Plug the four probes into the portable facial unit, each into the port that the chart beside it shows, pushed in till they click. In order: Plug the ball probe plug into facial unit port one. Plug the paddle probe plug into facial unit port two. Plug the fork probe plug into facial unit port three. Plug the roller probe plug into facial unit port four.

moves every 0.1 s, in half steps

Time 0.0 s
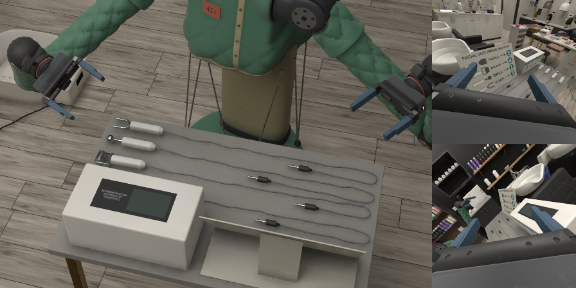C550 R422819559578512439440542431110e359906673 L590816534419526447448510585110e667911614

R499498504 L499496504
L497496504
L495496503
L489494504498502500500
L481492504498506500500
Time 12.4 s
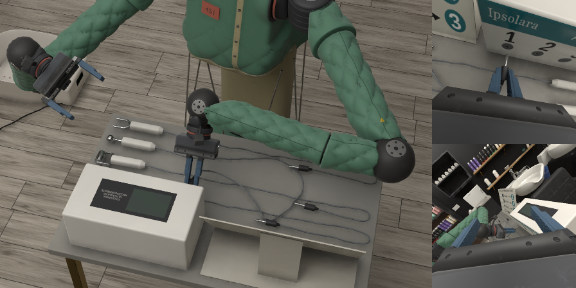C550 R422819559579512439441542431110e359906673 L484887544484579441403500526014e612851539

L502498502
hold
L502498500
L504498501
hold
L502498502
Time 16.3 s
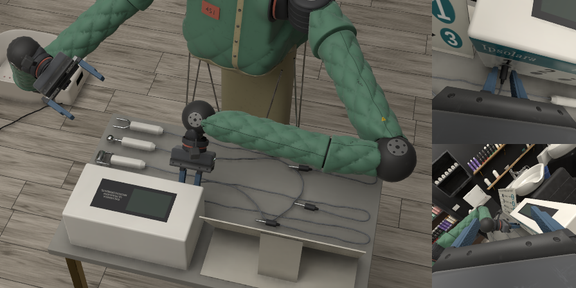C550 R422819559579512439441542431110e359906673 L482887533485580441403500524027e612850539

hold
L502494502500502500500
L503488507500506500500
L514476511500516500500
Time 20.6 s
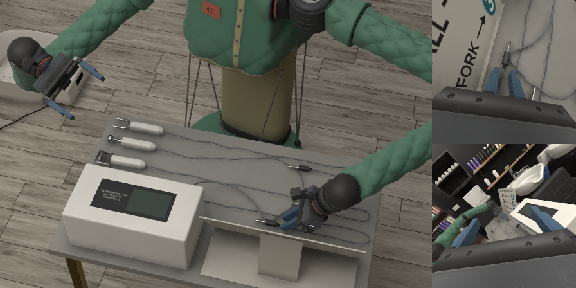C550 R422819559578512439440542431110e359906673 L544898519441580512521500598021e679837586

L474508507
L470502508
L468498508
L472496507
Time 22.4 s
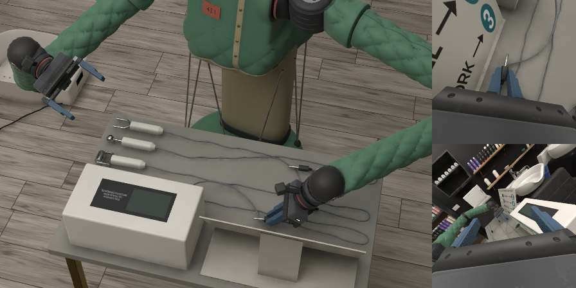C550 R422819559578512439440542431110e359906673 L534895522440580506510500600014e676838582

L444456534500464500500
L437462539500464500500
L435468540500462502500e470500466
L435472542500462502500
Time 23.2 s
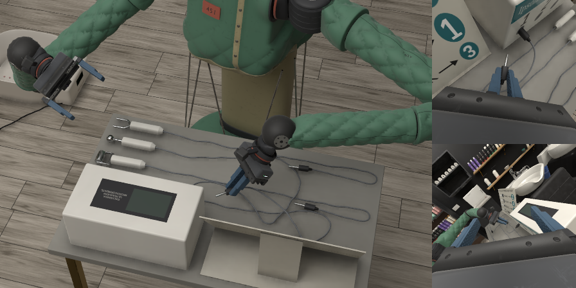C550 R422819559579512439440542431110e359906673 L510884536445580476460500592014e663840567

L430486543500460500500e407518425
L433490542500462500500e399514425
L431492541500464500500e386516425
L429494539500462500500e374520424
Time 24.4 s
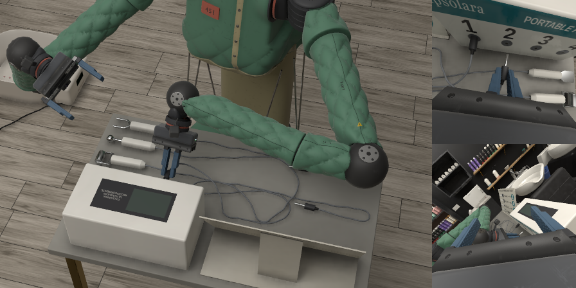C550 R422819559579512439441542431110e359906673 L467887550481580442405500531014e593851534

L498500491500486500500
hold
hold
hold
hold
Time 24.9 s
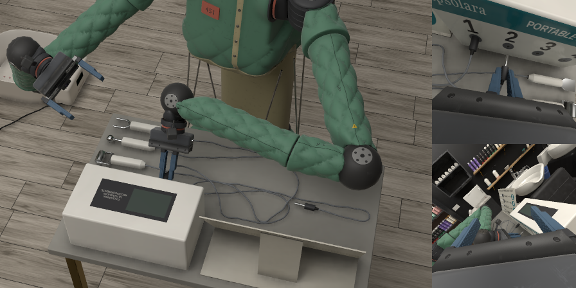C550 R422819559578512439441542431110e359906673 L467887549485580441403500525014e591852534

L502498500
L504498501
L504498501
hold
hold
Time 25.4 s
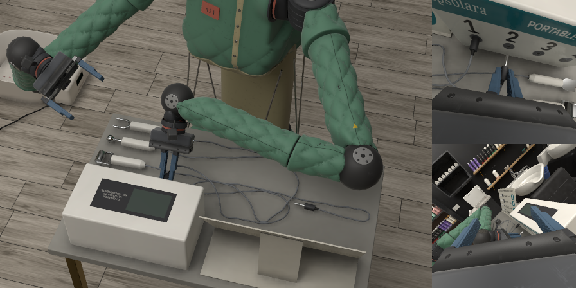C550 R422819559579512439441542431110e359906673 L467887549485580441403500525014e591852534

L500498490500498500500
L496498477
L495496475
L496496479
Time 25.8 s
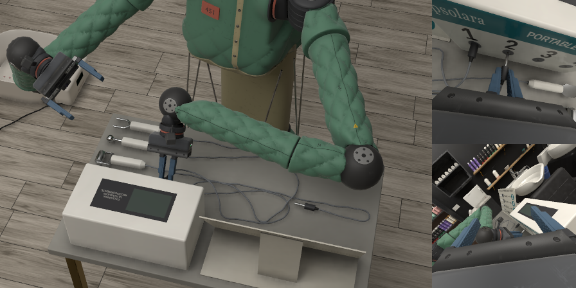C550 R422819559579512439441542431110e359906673 L466887545486580441403501525014e591852534

L496496477
L497498475
L495498475
L495498473
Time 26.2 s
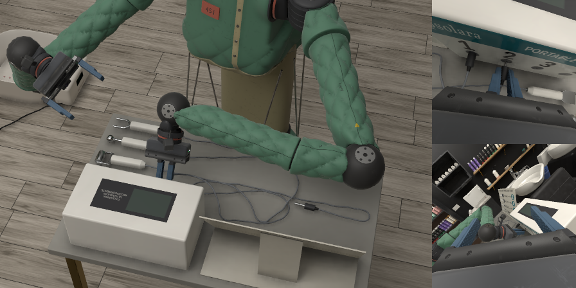C550 R422819559579512439441542431110e359906673 L465887541485580442403500525014e592852534

L495498475
L497498475
L496498479
L499498485
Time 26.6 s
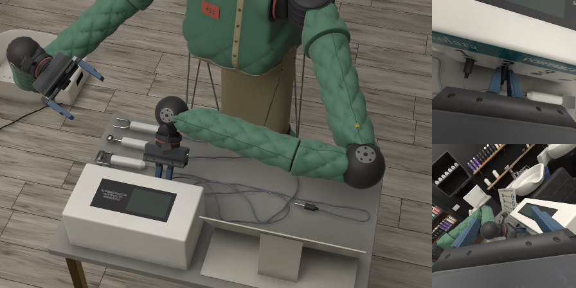C550 R422819559579512439441542431110e359906673 L464887537486580442403501525014e592852534

L501498496
L504496501
L504496503
hold
hold
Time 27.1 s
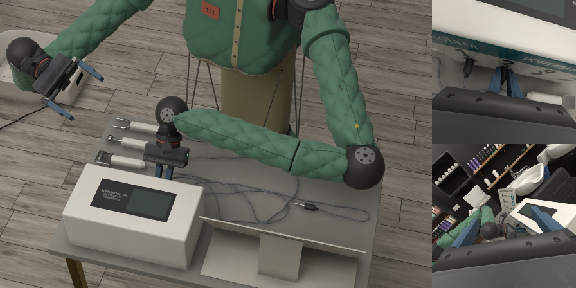C550 R422819559579512439441542431110e359906673 L464887537485580442403500525014e592852534

L504496503500498500513
hold
hold
hold
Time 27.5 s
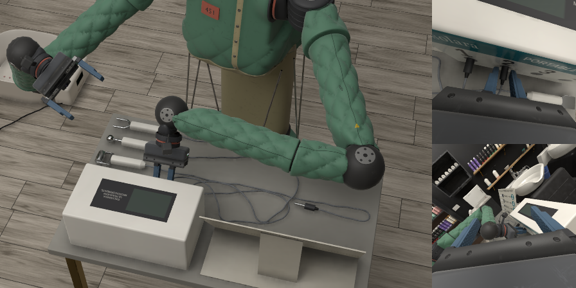C550 R422819559579512439441542431110e359906673 L464887537486580442403500524027e592852534

L502496502498502500500
L505488507498506500500
L512480513500510500500e516488501
L534472523500522502500e553482508
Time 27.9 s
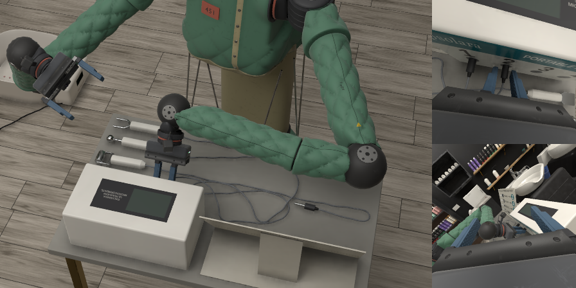C550 R422819559579512439441542431110e359906673 L465885539484580442404501528027e594850534

L559470530500534502500e596482519
L580476530500540500500e622482530
L586484527502542500500
L589490524502542500500
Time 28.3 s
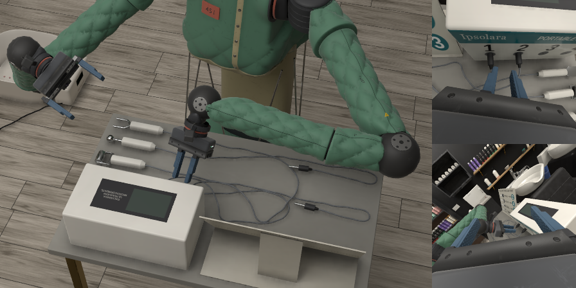C550 R422819559579512439441542431110e359906673 L479881544469579448415500552027e617846540

L591494524500542500500
L589496524500542500500
L589498524500540500500
L588500521502540500500
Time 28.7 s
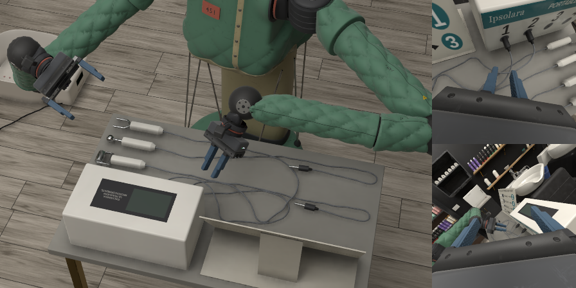C550 R422819559578512439440542431110e359906673 L498880549455579459434501575027e647843555

L590500522500542500500
L586500521500540500500
L586502521500540500500
L586502521502540500500
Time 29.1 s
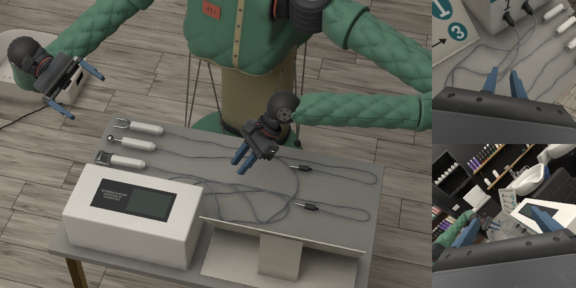C550 R422819559578512439440542431110e359906673 L517881553445579474458501591027e672838577

L588502521502542500500
L588502521500542500500
L590504522500542498500
L588506521500540498500
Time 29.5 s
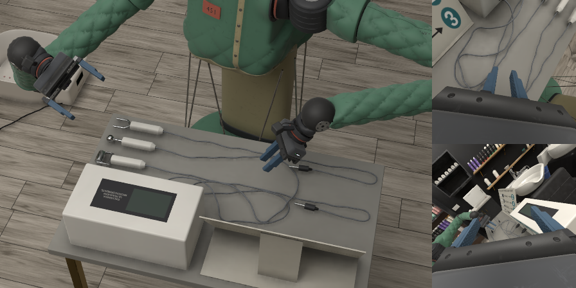C550 R422819559578512439440542431110e359906673 L535882557440580492487500599027e688832599

L588506519500540500500
L588506521500538500500e535488572
L587506523500532500500
L588508521500518500500
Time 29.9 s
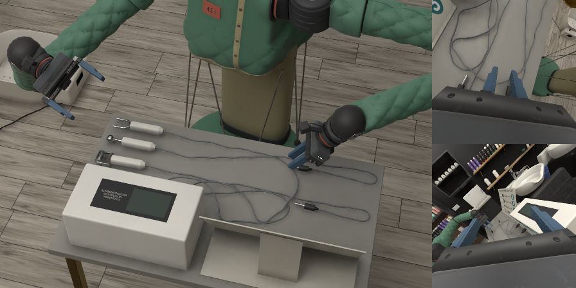C550 R422819559578512439440542431110e359906673 L551884561440579506510500599027e697828617

L586510521
L577510521500502498500
L566510519
L544512513
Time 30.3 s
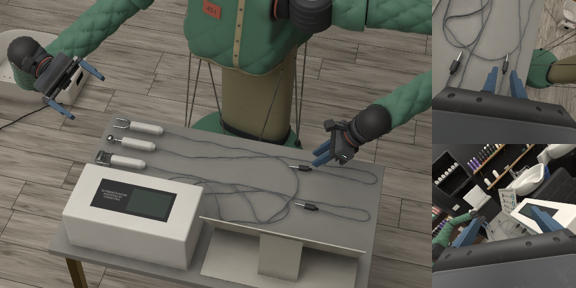C550 R422819559578512439440542431110e359906673 L570886565440579509516500599027e702823635

L525510509
L509506504
hold
hold
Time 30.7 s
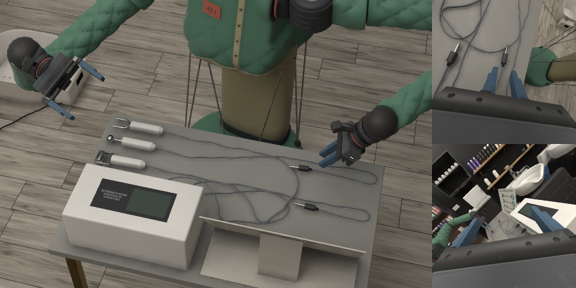C550 R422819559579512439440542431110e359906673 L573888566440580509516500599027e703823639

hold
L499496504
hold
L497496504
L497496504
L497496504
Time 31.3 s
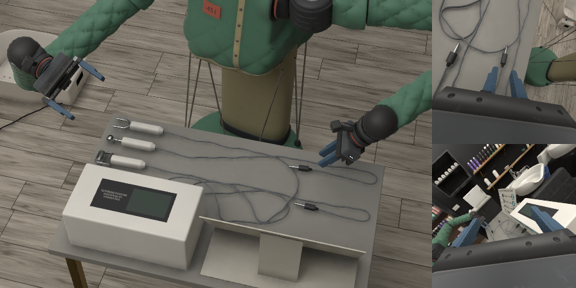C550 R422819559578512439440542431110e359906673 L573888566440580509516500599027e703822639

hold
hold
L479510504e496510471
L460526506500502500500e486516444
L450540506e483518431
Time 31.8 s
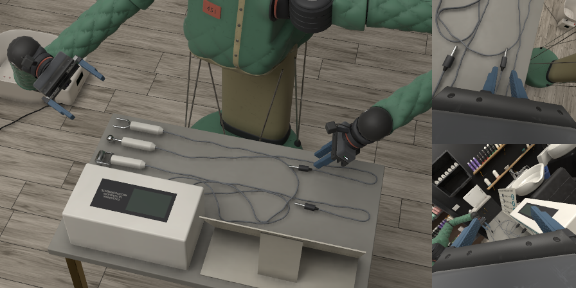C550 R422819559578512439440542431110e359906673 L569891567440580510516500599027e702824634

L456542506500502500500
L468532508498502500500
L482522507
L493508505
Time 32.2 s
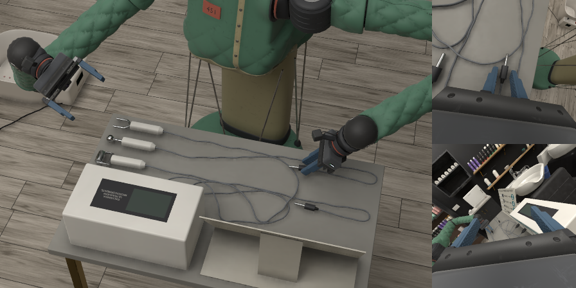C550 R422819559579512439441542431110e359906673 L562899567441580510517500598027e700826626

hold
hold
L500498502500500500473
hold
hold
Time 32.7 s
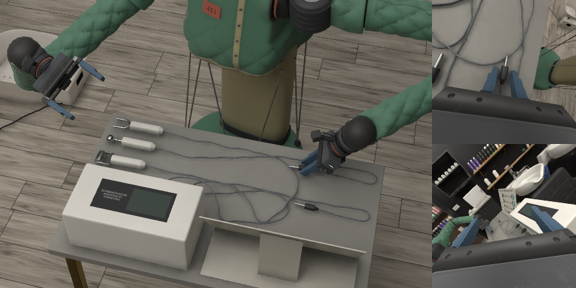C550 R422819559578512439440542431110e359906673 L562899567441580510517500598019e700826625

L500496502
hold
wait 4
L500498500
hold
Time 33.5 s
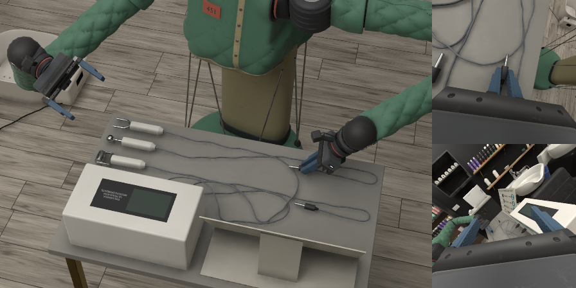C550 R422819559578512439440542431110e359906673 L562899567441580510517500598014e700826625

hold
hold
L493484505
L482472507
L453460509
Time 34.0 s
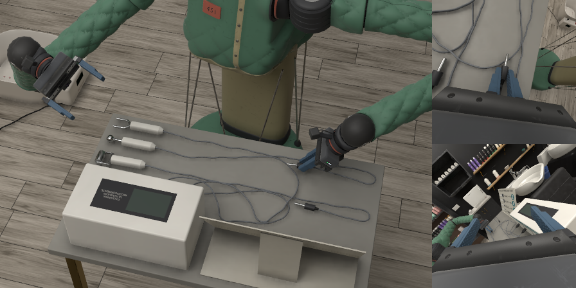C550 R422819559578512439440542431110e359906673 L559896568441580510517500598014e700826624

L424456512
L406460510
L398468509
L393472505
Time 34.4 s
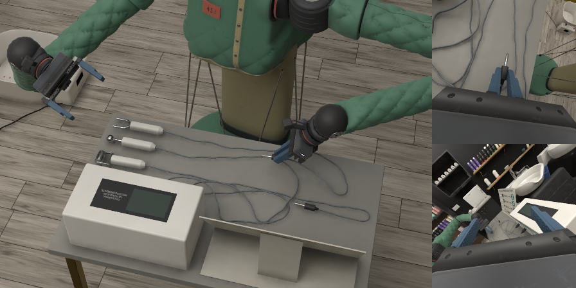C550 R422819559578512439440542431110e359906673 L540889569441580511518500598014e692830606

L393476504
L392480501500492500500
L390482499500482500500e415524381
L393486497500472502500
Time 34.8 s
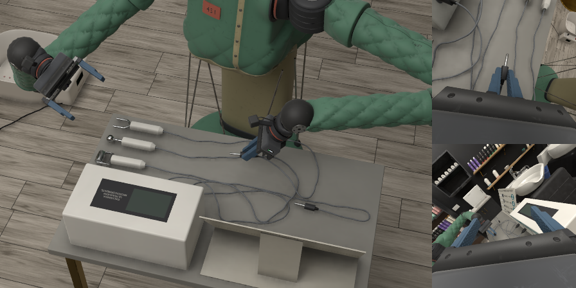C550 R422819559579512439441542431110e359906673 L517885568440580506509500600014e677836583

L391486495498464502500
L393490495498460500500
L391490493500458500500
L392492489500458500500
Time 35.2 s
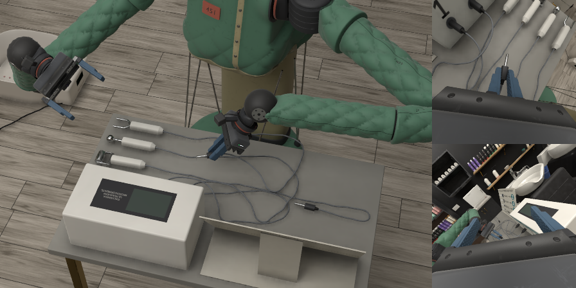C550 R422819559578512439440542431110e359906673 L494884567441580489481499598014e655841560

L394494487498458502500
L399496486498458502500e359524419
L405498485500458500500
L415500487500458500500
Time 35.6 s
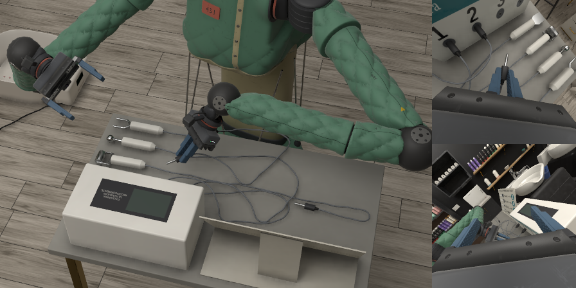C550 R422819559579512439441542431110e359906673 L476883564446580474456500590014e626845543

L421502487498458500500
L430502484498458500500
L438504484500460500500e383512473
L446506483500460500500
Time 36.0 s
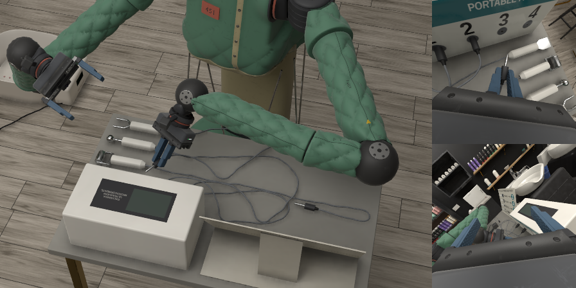C550 R422819559579512439441542431110e359906673 L459885560457580458429500571014e601849535

L452504484500460500500
L462504484500460500500
L471506484498458500500
L481506484498458500500
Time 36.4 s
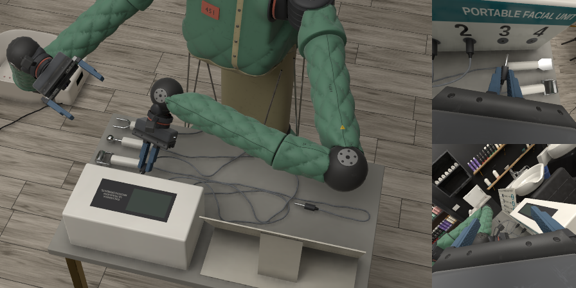C550 R422819559579512439441542431110e359906673 L451886556472580447411500547014e582852533

L487504485500460500500e439508498
L494502491500466500500e452486497
L499500494500474500500e466470495
L502498498500486500500
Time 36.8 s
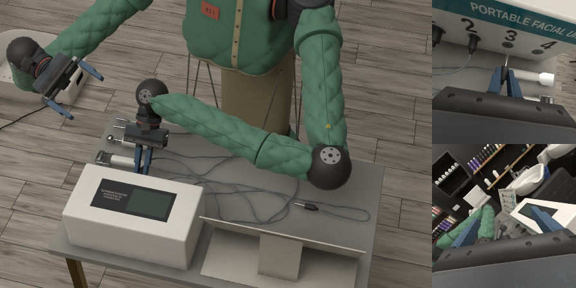C550 R422819559579512439441542431110e359906673 L449887554484580442404500527014e571849532

L502496498
hold
hold
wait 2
L504498503
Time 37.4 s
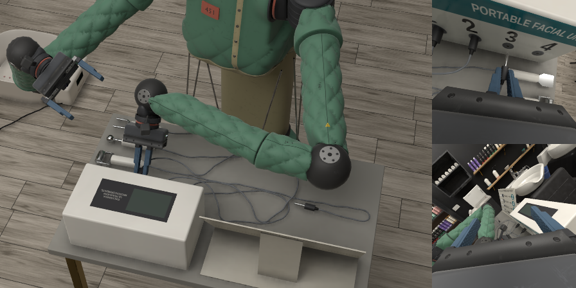C550 R422819559579512439441542431110e359906673 L449887554485580442403500525014e571849532

L506498501
hold
hold
hold
L498496489498498500500e500496498
